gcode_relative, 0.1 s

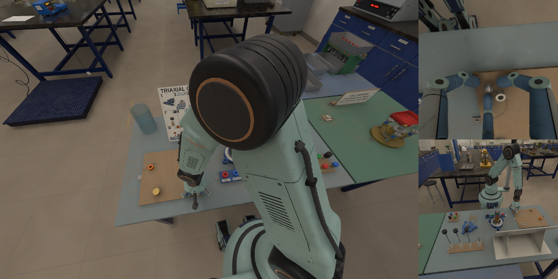R 232 229 0, 0 0 -100, 57 82 0, 32, tips 0 -24 133, 21 12 132, -21 12 133. Base. Camera 44 198 683, 56 -9 -82, -16 -99 0

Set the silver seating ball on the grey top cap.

G91 G1 X0.0 Y0.0 Z0.0 A0.0 B0.0 C0.0 S24.5
M100 (thumb) 0.0 3.2 0.0
M100 (index) -3.3 -2.3 -0.4
M100 (middle) 4.0 -2.0 0.0
